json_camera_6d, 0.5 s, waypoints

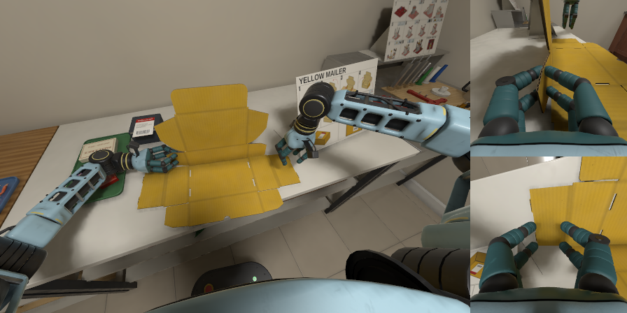R 193 2 548, 0 61 79, -99 11 -9, 35, tips 19 -26 131, 19 25 131, -19 26 131, -19 -26 131. L -223 9 581, 97 -5 25, 20 77 -60, 0, tips 19 0 127, 19 -13 129, -19 -11 129, -19 2 128. Base. Head -10 50. Camera 502, 0 -64 -77
{"right": {"position": [0.193, 0.002, 0.548], "rotation": [0.144, 0.786, -0.601, -0.990, 0.113, -0.090], "gripper": 0.035, "thumb": [0.019, -0.026, 0.131], "index": [0.019, 0.025, 0.131], "middle": [-0.019, 0.026, 0.131], "ring": [-0.019, -0.026, 0.131]}, "left": {"position": [-0.223, 0.009, 0.581], "rotation": [0.161, -0.635, -0.756, 0.200, 0.771, -0.605], "gripper": 0.000, "thumb": [0.019, 0.000, 0.127], "index": [0.019, -0.013, 0.129], "middle": [-0.019, -0.011, 0.129], "ring": [-0.019, 0.002, 0.128]}, "base": [0.000, 0.000, 0.000], "head": [-0.182, 0.878]}

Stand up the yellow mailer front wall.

{"right": {"position": [0.194, 0.007, 0.556], "rotation": [0.144, 0.786, -0.601, -0.990, 0.113, -0.090], "gripper": 0.035, "thumb": [0.019, -0.027, 0.131], "index": [0.019, 0.026, 0.131], "middle": [-0.019, 0.026, 0.131], "ring": [-0.019, -0.026, 0.131]}, "left": {"position": [-0.221, 0.014, 0.578], "rotation": [0.215, -0.300, -0.929, -0.050, 0.947, -0.318], "gripper": 0.000, "thumb": [0.019, -0.012, 0.120], "index": [0.019, 0.016, 0.111], "middle": [-0.019, 0.012, 0.115], "ring": [-0.019, -0.022, 0.112]}, "base": [0.000, 0.000, 0.000], "head": [-0.181, 0.879]}
